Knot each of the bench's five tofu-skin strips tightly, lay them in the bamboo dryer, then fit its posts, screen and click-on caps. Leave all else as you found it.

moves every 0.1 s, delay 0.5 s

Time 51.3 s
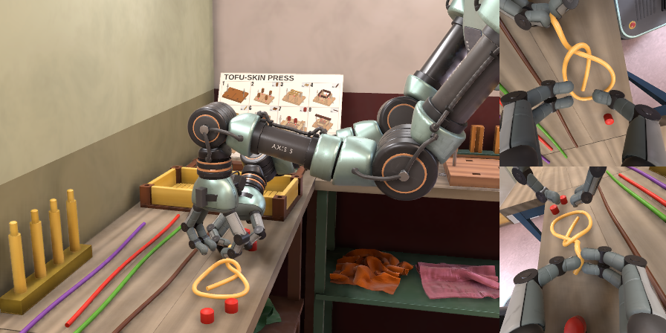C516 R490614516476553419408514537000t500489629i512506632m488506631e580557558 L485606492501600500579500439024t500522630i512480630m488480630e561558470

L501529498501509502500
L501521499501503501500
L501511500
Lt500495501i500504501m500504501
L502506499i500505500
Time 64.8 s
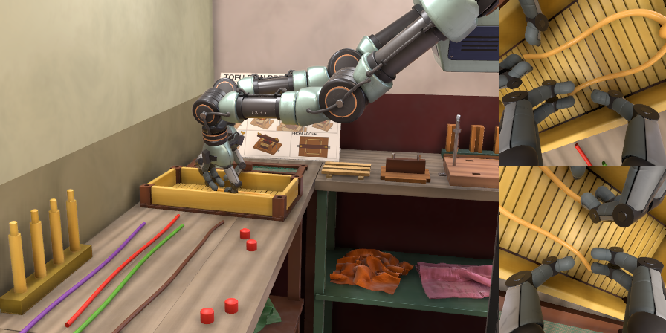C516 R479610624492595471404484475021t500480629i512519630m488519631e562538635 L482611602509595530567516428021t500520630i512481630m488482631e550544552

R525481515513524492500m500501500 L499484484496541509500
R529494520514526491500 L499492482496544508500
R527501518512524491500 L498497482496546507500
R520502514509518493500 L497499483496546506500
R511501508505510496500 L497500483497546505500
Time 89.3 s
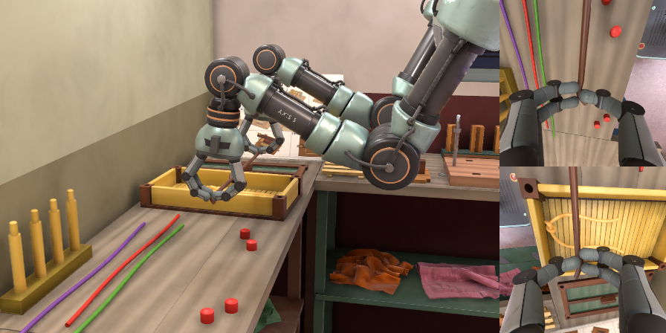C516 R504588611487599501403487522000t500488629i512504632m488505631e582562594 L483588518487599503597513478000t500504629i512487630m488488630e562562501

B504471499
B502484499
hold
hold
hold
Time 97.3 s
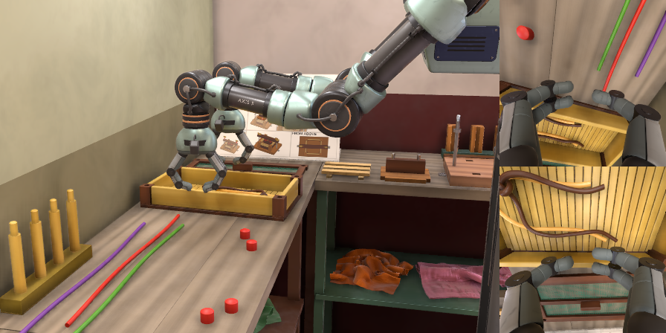C516 R484600625500600498403500522024t500479629i512520631m488520631e563549617 L469600566500600500400500502024t500521629i512480631m488480631e544549538

B507565500
B507561500
B506554500
R502498502500500500500 B506547500
B504537500
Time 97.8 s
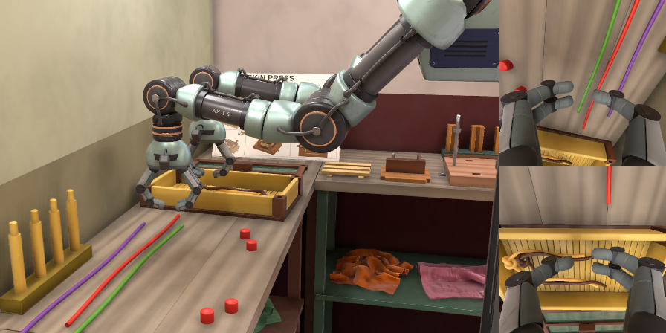C516 R472600593500600499403500522024t500479629i512520631m488520631e552549586 L458600533500600500400500502024t500521629i512480631m488480631e533549507

B503526501
R502500503 B502515500
hold
hold
hold
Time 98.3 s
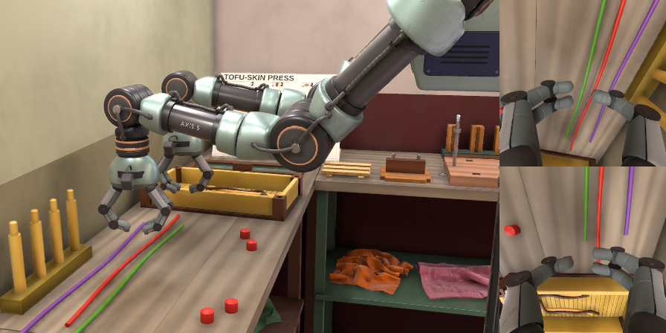C516 R462600563500600499403501522024t500479629i512520631m488520631e541549556 L447600503500600500400500502024t500521629i512480631m488480631e522549477

hold
hold
R501504499 L501505499
R501510501 L502511500
R501514502501499500500 L503514501500499500500
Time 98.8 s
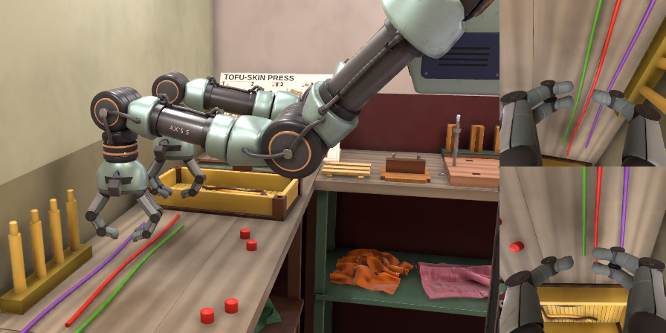C516 R459600557500600499403501522024t500479629i512520631m488520631e538549549 L444600497500600500400500502024t500521629i512480631m488480631e520549470

R501513502 L502512501
R501507501 L502507500
hold
L501499500
hold
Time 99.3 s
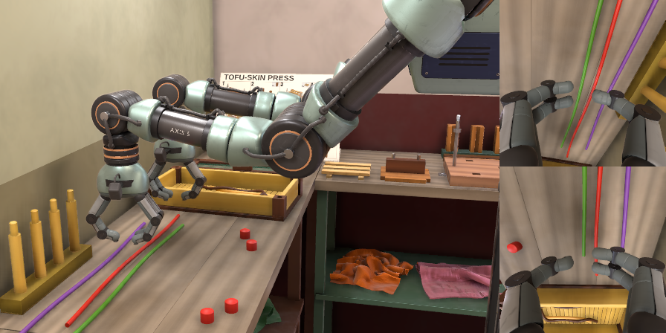C516 R459602557500600499403501522024t500479629i512520631m488520631e538549550 L445603497500600500400500502024t500521629i512480631m488480631e520549470

hold
hold
hold
hold
R501499500
hold
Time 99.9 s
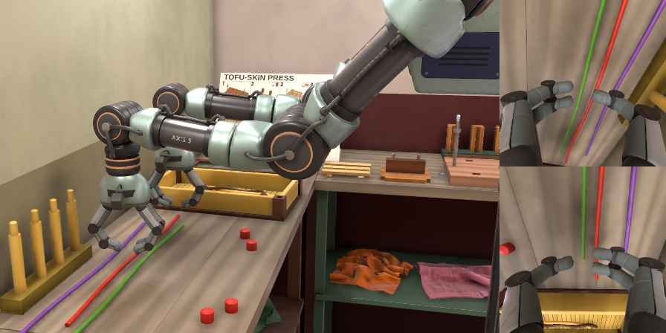C516 R459606557500600500402500521024t500479629i512520631m488520631e539549550 L445606497500600500400500501024t500521629i512480631m488480631e520550470

R500499500
hold
R501499500
R502500500500501501500 L501500500500501500500
R503507501500502502500 L503507501500505499500
R504516502500504504500 L504516502500509498500
R504525503500504505500 L505525502500510498500
R504530502501504505500 L504529502500509499500
R503528501 L503527501500506500500
R502521500501501502500 L502520500
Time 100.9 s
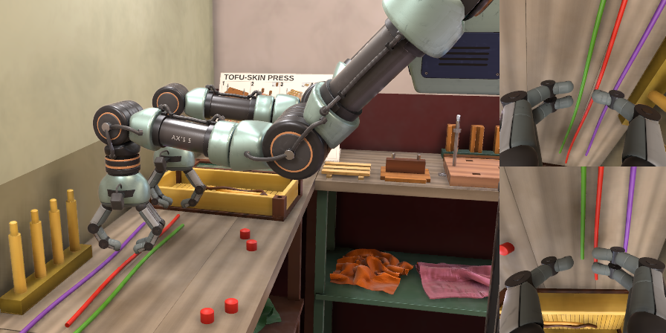C516 R459606558500600500402500522024t500479629i512520631m488520631e539549550 L445606497500600500400500501024t500521629i512480631m488480631e520550470

R501510500 L502511500
hold
Rt500505501i500496501m500496501 Lt500495501i500505500m500505500
Rt500504501 Lt500495501
Rm500495500 Lt500495501i500505500m500505500
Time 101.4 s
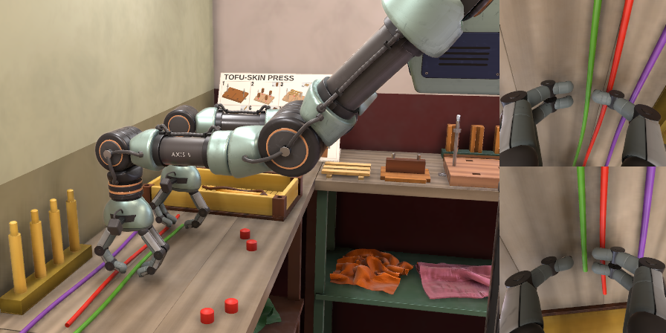C516 R460619559494600501404494528024t500479629i512520631m488520631e543553551 L446619499503600500401503516024t500521629i512480631m488480631e518548470

R503505499t500503500i500495500m500495500 Lt500501501i500505500m500505500
Ri500495500m500495500 Li500505500m500505500
Rt500502500m500495500 L505505499i500505500m500505500
Rt500503500i500501500m500495499 Li500505500m500505500
Ri500501500m500494499 Li500505500m500505500
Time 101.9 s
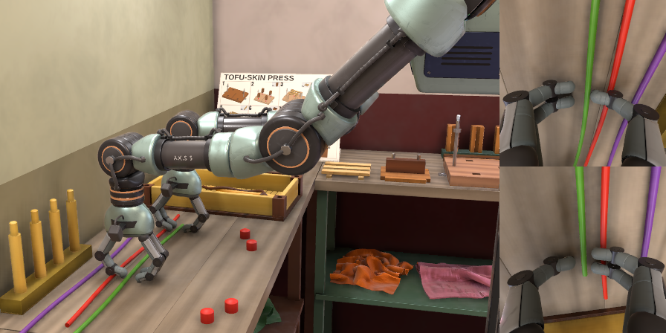C516 R460621559491600502404491528019t500483629i512519630m488518631e543553551 L446621499500600500401500517018t500518629i512483631m488483631e518548469

Rt500503500 Li500505500m500505500
Rt500503500m500495500 Li500505500m500505500
Rt500503500m500498500 Li500505500m500505500
Rt500503500i500501501m500501500 Li500505500m500505500
Rt500503500 Lt500497501i500501500m500501500
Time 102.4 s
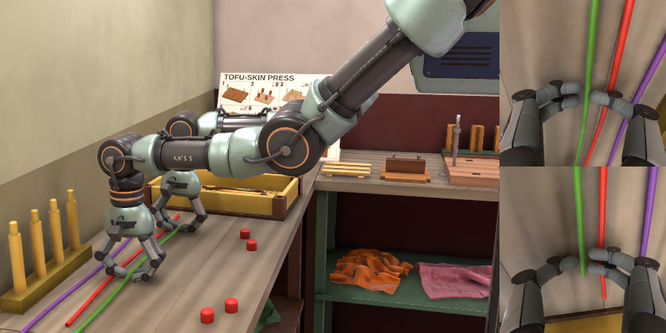C516 R459621559491600502405490528012t500486629i512516630m488514631e543553551 L446621499500600500401500517012t500519629i512490631m488490631e518548469

Rt500503500 Lt500494499i500502498m500502498
Rt500503501 Lt500490497i500504497m500504497
Rt500503501 Lt500489496i500506496m500506496
Rt500503500 Li500505497
Rt500503500
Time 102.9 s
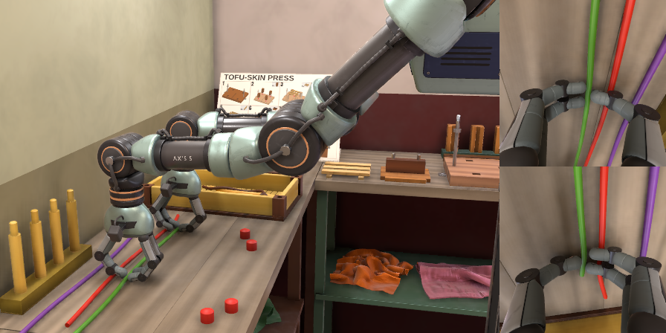C516 R459621559491600502405491528006t500490629i512517630m488511630e543553551 L446621499501600500401501517005t500519629i512497631m488497631e518548469

Rt500504500 Li500505498m500506497
Rm500500501
Rt500500499i500499500m500499500 Lt500491496
Rt500503497i500496499m500496499 Li500506497m500507496
Rt500506495i500494498m500494497 Lt500490496
Rt500507495i500494498m500493497
hold
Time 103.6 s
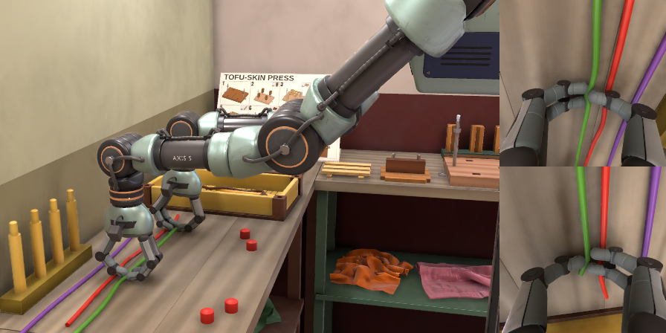C516 R460621559491600502405491528003t500496630i512518630m488513631e544553551 L446621499501600500401501517000t500516629i512499630m488498630e518548469

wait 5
R502493490494500498500 L506498496499493499500
R502484480488501499500 L507491494500486500500
R500482472484502501500 L507482492500479501500
R500485464480503501500 L507472490500473500500
R500491459477503502500 L508467490500469500500i500507496m500508496
R499497458475504502500 L507467490501466499500
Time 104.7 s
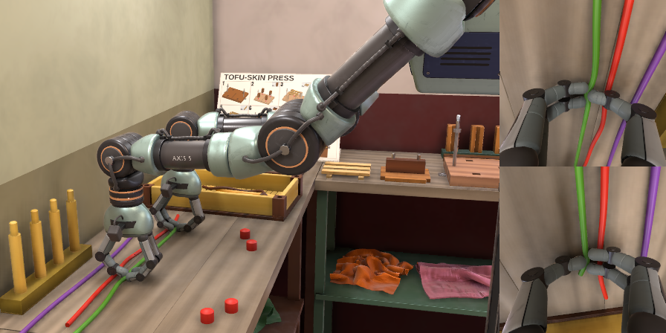C516 R460621559491600501405491529000t500496629i512515628m488512630e544553551 L446621499501600500401501516000t500515629i512499630m488498631e518548469

R499500460475504502500 L507466491502460499500
R500500464476504502500 L508466491503456499500t500490495
R502500469479503502500 L509468492505453500500
R503500475483503502500 L509471494507453500500
R503499479487502502500 L509472496510452500500m500508495
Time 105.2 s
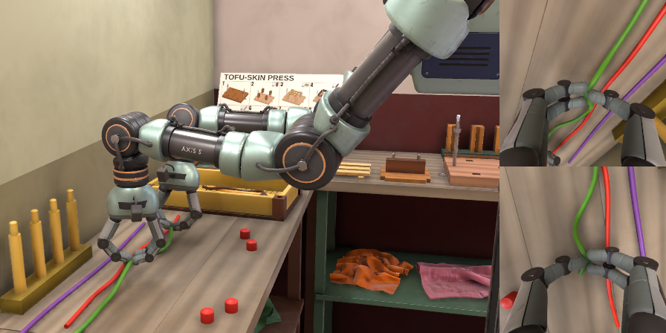C516 R459615540489594468406501534000t500496629i512513628m488512630e545554550 L449609494500600501404500471000t500515630i512499631m488498631e524553468

R502498484490501502500 L508475497511454499500
R503498486491501502500 L508476497512453498500
R504499489492501501500 L508478498513455497500
R504499491493501501500 L509478499513454495500
R503498492495501501500 L509479499513454493500
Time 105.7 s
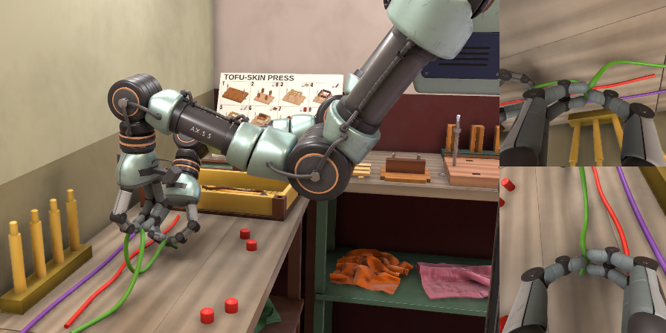C516 R459615523484576437408512538000t500496629i512513628m488512630e547556552 L453592491496599509456507411000t500514630i512498631m488498632e528557466

R504499493495500501500 L508480500514455492500
R504499493495500501500 L508482499514456492500
R504499494495500501500 L508484499513455491500
R504499494494501501500 L508487499513456489500
R504499494494501501500 L508492498512457488500
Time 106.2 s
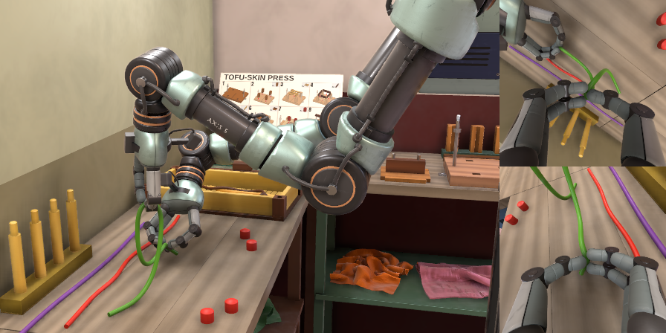C516 R461614516482565427408516537000t500496629i512513628m488512630e549557551 L457580490486596525538528412000t500514630i512498631m488498632e533561462

R503500494494501502500 L508497496511457486500
R502499494494500503500 L507503496510457485500
R502500494495500503500 L506510495508456483500
R501499495496500502500 L505522493504458481500
R501499495497501501500 L504533491501462481500
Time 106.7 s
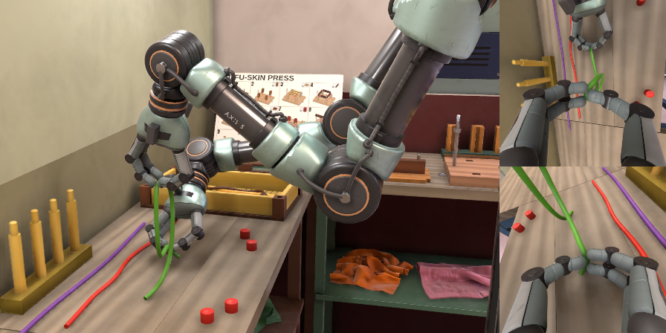C516 R462614513480558421409518536000t500496629i512513628m488512630e550558551 L460572490478592533592531475000t500514630i512498631m488498632e538563459

R500499496 L502541490495467482500
R500500496499500500500 L500543491490473482500
R499499497 L498543491488476485500
R499499498500500499500 L495543490488477488500
R500499498499500499500 L491541488490478493500
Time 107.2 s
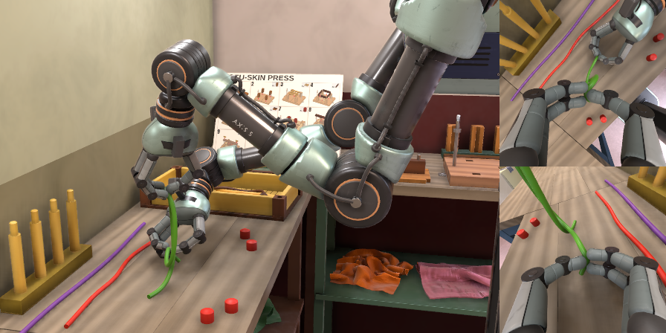C516 R463614510478549416408518535000t500496629i512513628m488512630e551558552 L463579487481594529586502551000t500514630i512498631m488498632e541565458

R501500498 L485537485492479497500
R501499498 L478531483495482499500
R501499499500501499500 L473525484498485500500
L476521487499489501500
R502499500 L485517492500494501500
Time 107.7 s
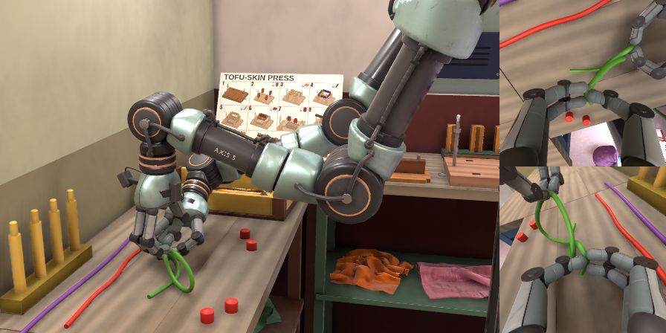C516 R462614508478548415408519535000t500496629i512513628m488512630e550558551 L462602481499600507552495586000t500514630i512498631m488498632e538563459

R502498500499500500500 L495509497t500494496i500501497m500502497
L499502499500499501500t500501498i500490499m500491499
Lt500506499i500483499m500483499
Lt500508500i500483500m500483499
Lm500488500
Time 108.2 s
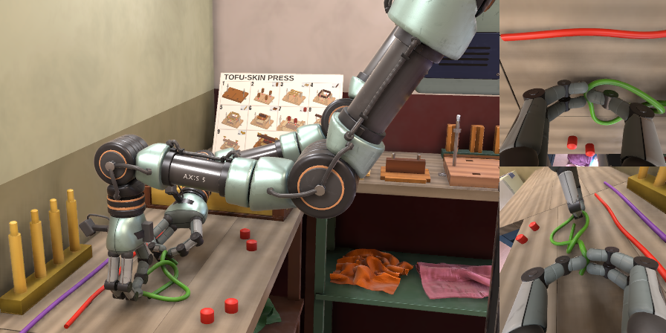C516 R461614507478548415409521536000t500496629i512513628m488512630e549558551 L450618473501600500526500597000t500514630i512498631m488498632e528560454

Li500495500m500495500
Li500499500
hold
hold
hold
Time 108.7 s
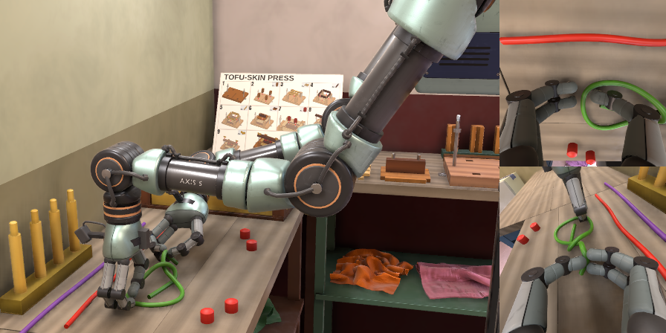C516 R462614507478547415409521536000t500496629i512513628m488512630e549558551 L449619473500600500525500597020t500520629i512483630m488482630e527559454

hold
L501497500
L501487500500501500500
L502477501500504500500
L505474505500518500500
L509477510500534500500
L511483512500543500500
L511489513500545500500
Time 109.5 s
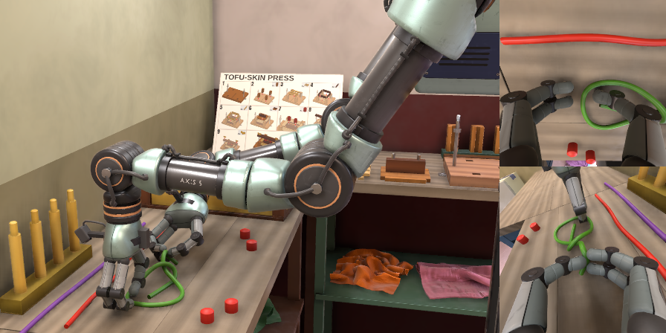C516 R462614507478547415409521536000t500496629i512513628m488512630e549558551 L449619473500600500525500597025t500522629i512480630m488480630e527559454

L511494511500544500500
L510495511500545500500
L509496509500545500500
L507496508500546500500
L505497505500545500500
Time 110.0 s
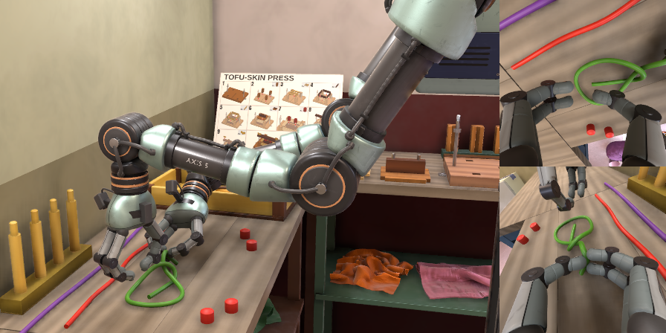C516 R462614507478547415409521536000t500496629i512513628m488512630e549558551 L452608477500600500568500573025t500522629i512480630m488480630e529560457

L504498504500544500500
L503499503500544500500
L502499501501543499500
L501499500501527499500
L500499500500510500500
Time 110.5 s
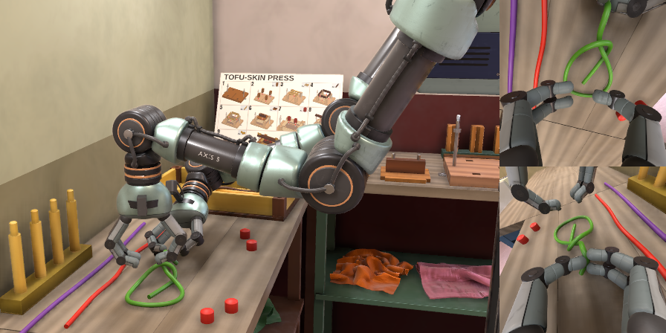C516 R462614507478547415409521536000t500496629i512513628m488512630e549558551 L456606482500600500600500499025t500522629i512480630m488480630e533560461

L501499500
L501499500500500500500
hold
hold
L504507500502496501500
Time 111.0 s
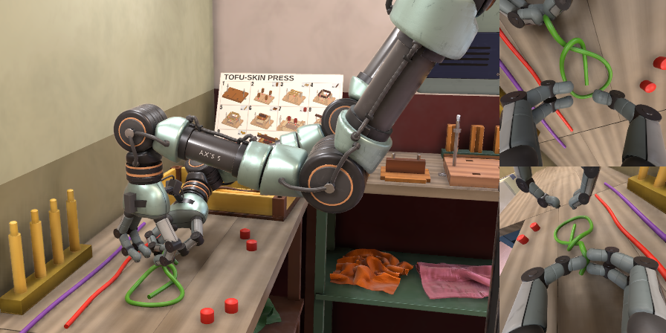C516 R462614507478547415409521536000t500496629i512513628m488512630e549558551 L457606483501600501580500439025t500522629i512480630m488480630e533560462

L506516501504491502500
L508526501504490502500
L507531502503492502500
L504529501501495502500
L502522501
L501512500
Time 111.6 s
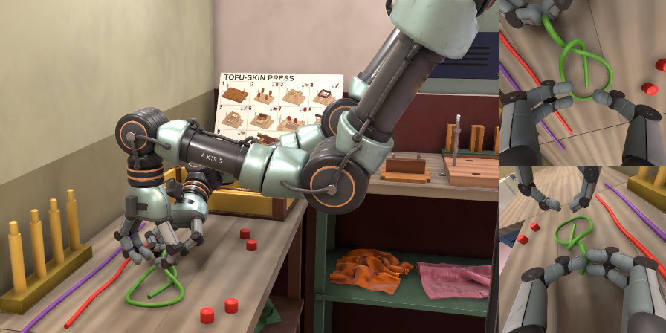C516 R462614507478547415409521536000t500496629i512513628m488512630e549558551 L458608483500600502582501442025t500522629i512480630m488480630e533561462

hold
L501505500500500501500t500494501i500505500m500505500
hold
hold
Li500505500m500505500
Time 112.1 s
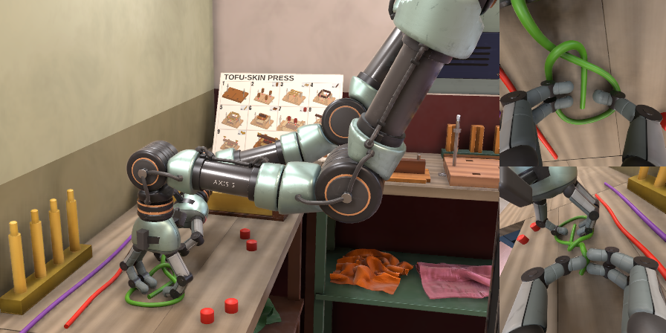C516 R462614507478547415409521536000t500496629i512513628m488512630e549557551 L460621484497600505587505451025t500522629i512480630m488480630e538563460

Lt500498501i500505500m500505500
Lt500503501i500505500
Li500505500m500505500
L503504499i500505500m500505500
Li500505500m500505500
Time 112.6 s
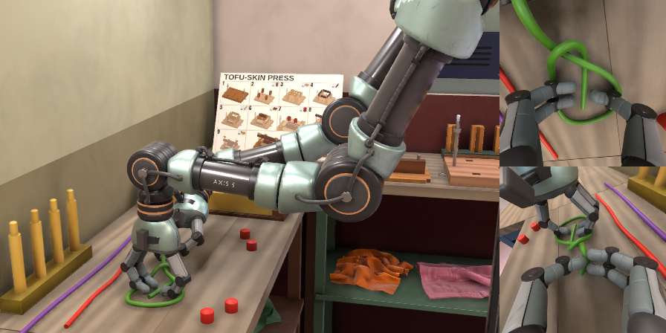C516 R462614507478547415409521536000t500496629i512513628m488512630e549557551 L459621484497600505587505451016t500517628i512484630m488483630e538563460

Li500506500m500505500
Li500506499m500505499
Li500506499m500506499
Li500506499
Li500506500m500505500
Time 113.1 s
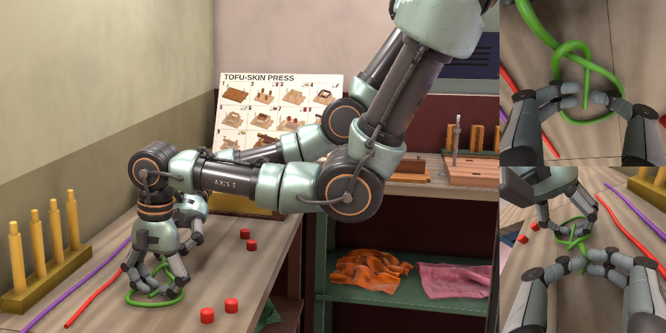C516 R462614508478547415409521536000t500496629i512513628m488512630e549557552 L459621484495600505587507451012t500518628i512489631m488487631e538563460

Lm500505500
Li500505499m500505500
Li500501499m500506500
Lm500503499
Lt500494499i500504498m500503498
Lt500491498i500506497m500505497
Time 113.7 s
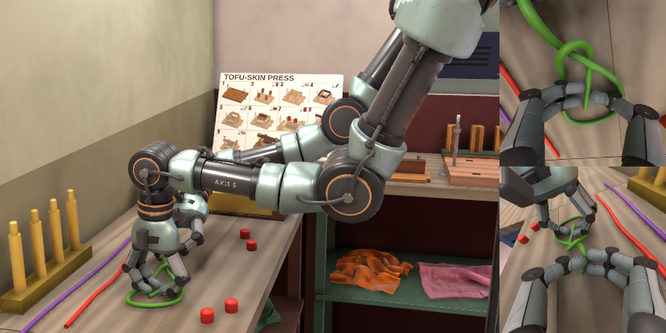C516 R462614508478547415409521536000t500496629i512513628m488512630e549557551 L459621485495600506587507451008t500518629i512496632m488492631e539563460

Lt500490496i500508496m500507496
Li500508496
Lt500493496m500507497
Li500509496
Lt500493496
Lt500492496
hold
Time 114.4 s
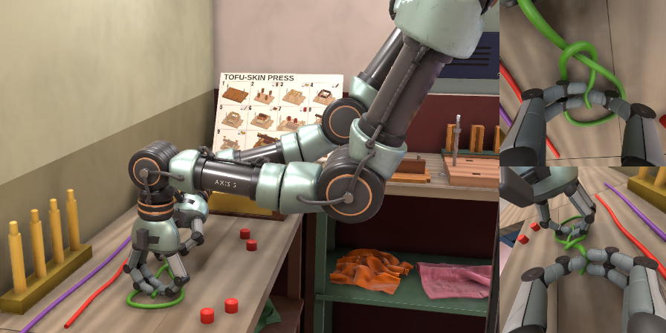C516 R462614507478547415409521536000t500496629i512513628m488512630e549557551 L459621485495600506587508451001t500514629i512497631m488495630e539563460

hold
L505500498499499498500m500507496
R501499501 L505495498500497497500
R503495507504498497500 L503491499500496497500
R505489515509496495500 L501487499500496499500t500492496
R507483524514496495500 L500483500500496499500m500507497
R510480531517496496500i500498499 L501480499500496499500
R511478535519495497500 L500477499500496500500
R511477536520494498500 L501478498500496500500t500491495m500507496
R511477537520495498500 L500477496500496500500
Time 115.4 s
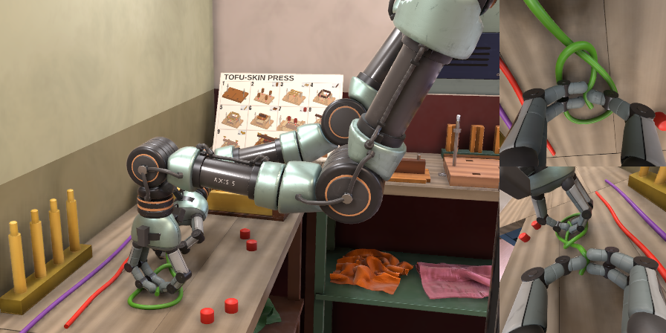C516 R462613509481551416409522535000t500496629i512513628m488512630e549558552 L460619484497600506589505455000t500514629i512498631m488496630e538563460

R512478536519495498500 L499476494500496500500
R512477537520495499500 L499474493499496501500
R512477537520495501500 L499475493498496501500
R512479537518496503500 L499479494498496501500
R512481538517496505500 L499481495498496501500
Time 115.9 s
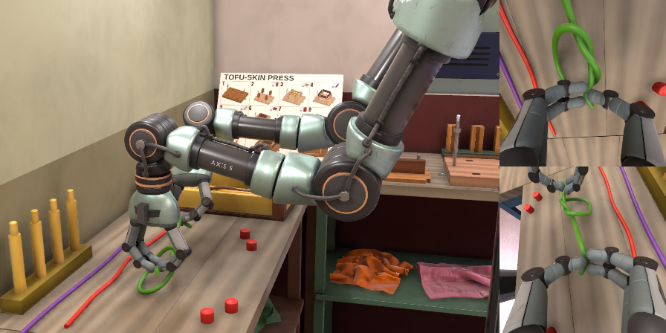C516 R467603527490576436407516533000t500496629i512513628m488512630e552559552 L460608483497600506592505462000t500514630i512498632m488496631e537563460

R512485539518496505500 L499483495500496503500
R512489538518497505500 L500484494502496504500
R511494536518498503500 L500487494501496504500
R509497530516498501500 L500491496500496503500
R506499523512498499500 L500492498500496503500
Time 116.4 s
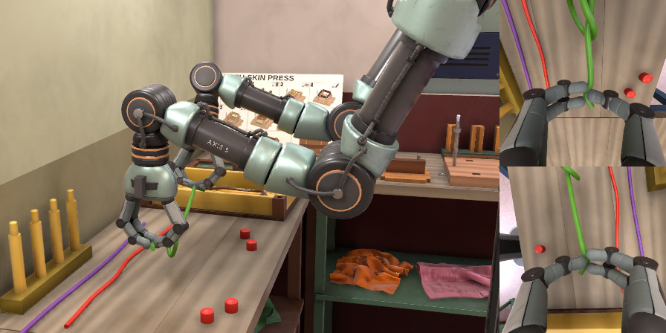C516 R473592548491593466404502530000t500496629i512513628m488512630e552559552 L458596480495600503595505469000t500514630i512498632m488496631e535562460

R504500516509499498500 L500493498499496502500
R503499509 L500495498
hold
R502499502501501500500
L501499497
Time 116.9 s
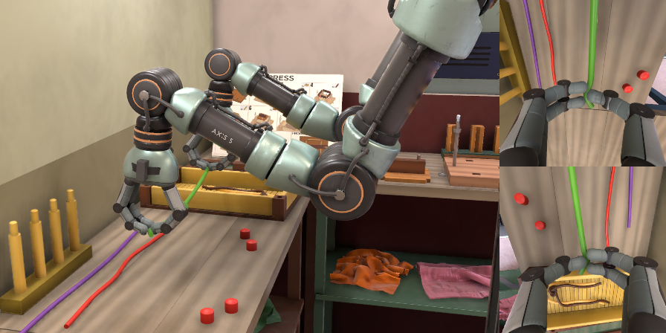C516 R477588567486599494403488523000t500496629i512513628m488512630e556562553 L458590478489599504596511476000t500514630i512498632m488496631e536562460

hold
hold
hold
hold
R502499504500500501500 L500500494499500501500
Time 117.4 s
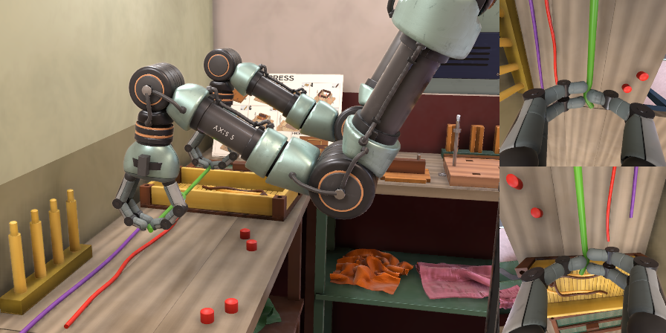C516 R478588570488599500403488522000t500496629i512514629m488512630e556562553 L458588478488599503597512479000t500514630i512498632m488496631e536562461

R502499507 L499500492
L499499492
Ri500497499
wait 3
Rm500493497 B500497500
Rt500507495 B499489500
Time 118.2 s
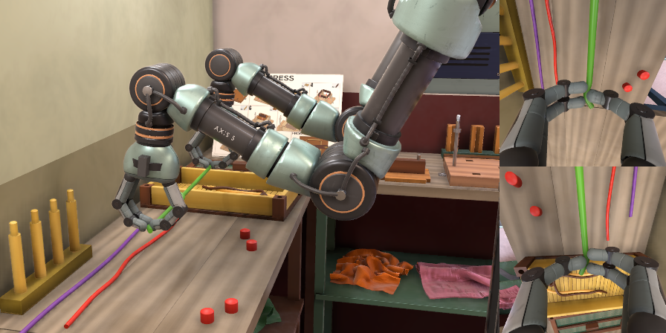C516 R478588571487599500403488521000t500496629i512514629m488512630e557562554 L458588477487599503597513479000t500514630i512498632m488497631e536562460

B499479500
B498467500
B498458500
B498448500
B497442500
R502500506 B497437501
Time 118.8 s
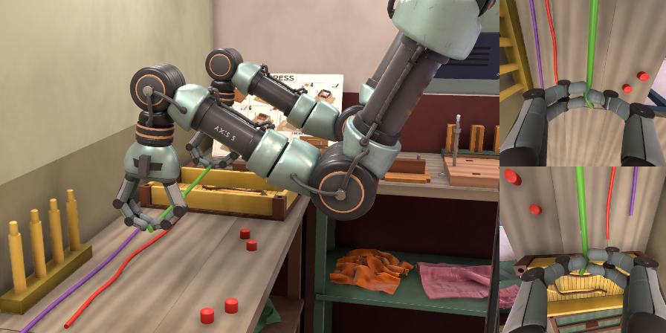C516 R479588573487599500403488521000t500496629i512514629m488512630e557562555 L458588479487599503597513479000t500514630i512498632m488497631e537562462

B497434501
B497433500
B496432500
B497436500
B497440500
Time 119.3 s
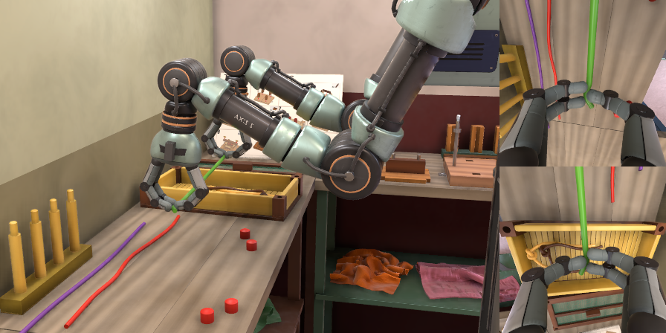C516 R486588598487599500403488521000t500496629i512514629m488512630e564562578 L465588504487599503597513479000t500514630i512498632m488497631e543562484

B497447500
B498454500
B498462500
B499473500
B499484500
